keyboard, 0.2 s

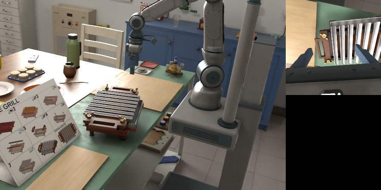R -1 535 1440, 0 100 0, -14 0 -99, 110. Base. Camera 802, 3 43 90, 100 -7 0

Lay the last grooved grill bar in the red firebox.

esc
